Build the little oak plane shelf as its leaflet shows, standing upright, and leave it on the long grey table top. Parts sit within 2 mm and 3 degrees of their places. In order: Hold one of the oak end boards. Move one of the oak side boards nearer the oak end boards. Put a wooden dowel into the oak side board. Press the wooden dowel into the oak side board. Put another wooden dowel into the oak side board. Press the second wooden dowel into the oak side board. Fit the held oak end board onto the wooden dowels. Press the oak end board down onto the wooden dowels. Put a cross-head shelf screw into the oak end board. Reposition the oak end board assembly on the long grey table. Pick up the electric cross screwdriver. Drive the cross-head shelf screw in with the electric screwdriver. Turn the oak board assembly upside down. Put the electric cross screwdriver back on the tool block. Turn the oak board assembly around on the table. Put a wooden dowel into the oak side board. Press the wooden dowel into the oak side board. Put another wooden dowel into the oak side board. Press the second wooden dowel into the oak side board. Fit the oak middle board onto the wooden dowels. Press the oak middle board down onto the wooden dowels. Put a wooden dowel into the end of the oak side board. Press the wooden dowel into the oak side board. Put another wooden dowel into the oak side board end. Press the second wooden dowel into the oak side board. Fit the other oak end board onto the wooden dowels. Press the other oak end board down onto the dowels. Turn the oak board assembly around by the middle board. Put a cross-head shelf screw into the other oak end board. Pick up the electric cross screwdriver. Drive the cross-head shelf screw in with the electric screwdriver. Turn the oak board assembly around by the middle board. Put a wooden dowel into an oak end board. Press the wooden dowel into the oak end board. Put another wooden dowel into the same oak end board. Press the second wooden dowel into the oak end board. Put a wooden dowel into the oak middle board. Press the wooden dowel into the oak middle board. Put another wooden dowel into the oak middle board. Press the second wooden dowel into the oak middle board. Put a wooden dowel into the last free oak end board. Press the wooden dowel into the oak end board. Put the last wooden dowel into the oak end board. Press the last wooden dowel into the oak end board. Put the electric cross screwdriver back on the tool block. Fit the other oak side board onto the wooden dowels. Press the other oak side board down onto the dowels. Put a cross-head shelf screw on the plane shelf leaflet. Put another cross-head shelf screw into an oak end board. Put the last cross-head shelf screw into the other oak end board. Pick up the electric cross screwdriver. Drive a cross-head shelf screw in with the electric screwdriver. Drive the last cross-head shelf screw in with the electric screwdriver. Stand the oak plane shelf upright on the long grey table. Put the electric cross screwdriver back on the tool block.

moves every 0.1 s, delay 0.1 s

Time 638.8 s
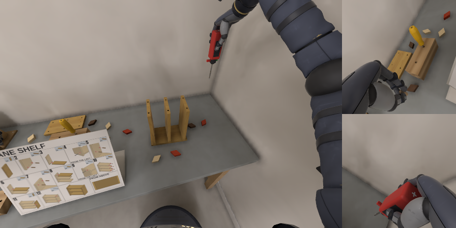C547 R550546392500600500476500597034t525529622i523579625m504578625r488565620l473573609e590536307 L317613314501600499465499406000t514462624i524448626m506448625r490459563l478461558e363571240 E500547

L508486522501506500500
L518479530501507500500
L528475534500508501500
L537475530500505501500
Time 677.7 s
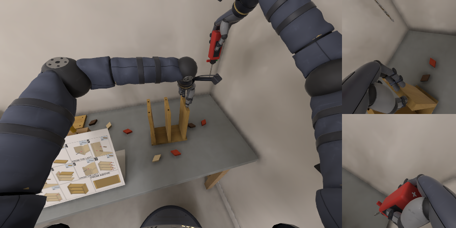C547 R550545392500600501476499597034t525529622i523579625m504578625r488565620l473573609e591536309 L520596359498599489475489404015t514468625i524438625m506438625r490459566l479461560e438539317 E500547

L498525503t505498500
L498512502t505498500
L498495502
L499475501e498483497
L495460499t502499500e494476495
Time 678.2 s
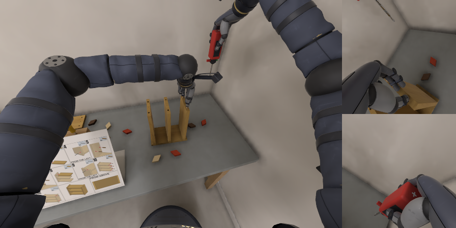C547 R550546391500600500476500597034t525529622i523579625m504578625r488565620l473573609e590536306 L519594357497599488475487404014t518467625i524438625m506438625r490459566l479461560e437538314 E500547

L476466497502501500500t498501499e475483493
L456481499502503500500t496502499e457493491
L445491503502503499500e448499488
L444496505502502499500t498501500e448502485
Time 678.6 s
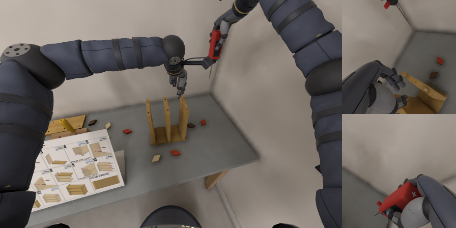C547 R549546392500600500476500597034t525529622i523579625m504578625r488565620l473573609e590536308 L506582358497600491472490404015t516468624i524438625m506438625r490459566l479461560e427531313 E500547

L446496504502502499500e451502482
L448495503502503499500
L447494502502503500500
L446494501502502500500
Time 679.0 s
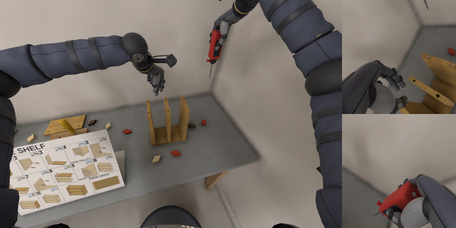C547 R550546392500600500476500597034t525529622i523579625m504578625r488565620l473573609e590536307 L482580359498600495469494405016t515468624i524438625m506438625r490459566l479461560e405533304 E500547

L446495502502502499500
L446496503502503499500e464506471
L446497502e467506470
L447498499501501500500e470509470
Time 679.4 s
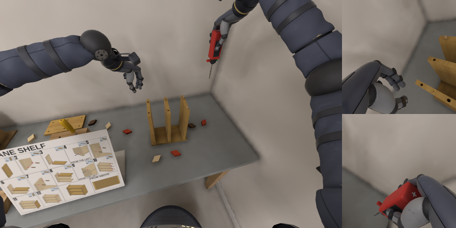C547 R550546392500600500476500597034t525529622i523579625m504578625r488565620l473573609e591536307 L459578361499600498465498406016t515468624i524438625m506438625r490459566l479461560e388536292 E500547

L447500495501501500500e471509467
L447502491501501500500
L447504488501500500500
L448506486500499500500
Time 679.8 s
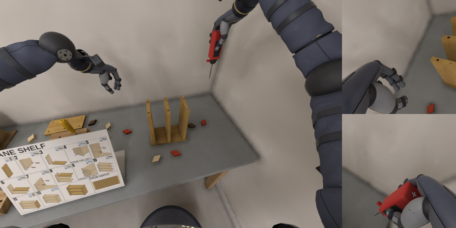C547 R550546392500600500476500597034t525529622i523579625m504578625r488565620l473573609e590536307 L435578358499600500464500407016t515468624i524438625m506438625r490459566l479461560e375540278 E500547

L449507484500498500500
L449508483
L450508483500499500500
L450507483
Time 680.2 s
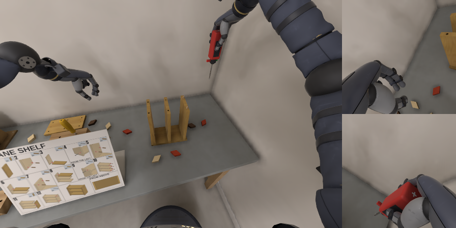C547 R550546392500600500476500597034t525529622i523579625m504578625r488565620l473573609e590536307 L412582351500600500466500406016t515468624i524438625m506438625r490459566l479461560e366546262 E500547

L449507483500498500500
L449508483
L449508483499499500500
L449507484500498500500
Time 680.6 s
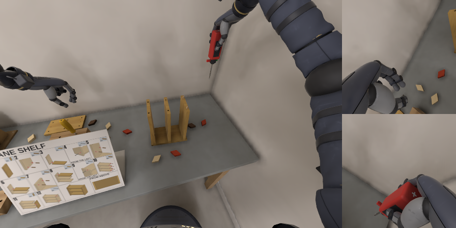C547 R550546392500600500476500597034t525529622i523579625m504578625r488565620l473573609e590536307 L390585344500600500468500405016t515468624i524438625m506438625r490459566l479461560e362550247 E500547

L449508484
L449508483500499501500
L449508483499498501500
L450507483
